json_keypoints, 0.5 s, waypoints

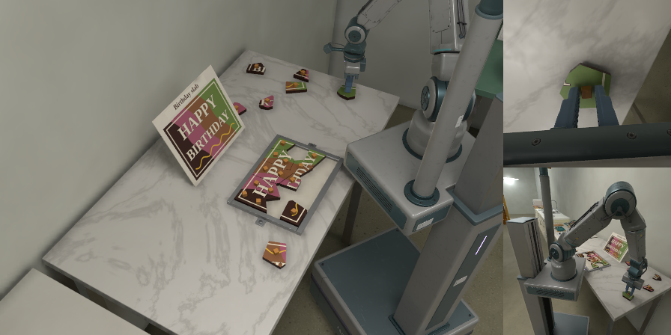R 474 -7 34, 0 0 -100, 83 -56 0, 19. Base. Camera -635 915 1124, 61 -30 -73, -44 -90 0
{"arm": {"points": [474.1, -6.5, 153.7, 457.9, 4.4, 33.7, 490.3, -17.7, 33.7]}, "base": [0.0, 0.0, 0.000]}

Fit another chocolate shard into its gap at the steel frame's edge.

{"arm": {"points": [473.8, -6.5, 148.5, 457.8, 4.3, 28.5, 490.2, -17.8, 28.6]}}
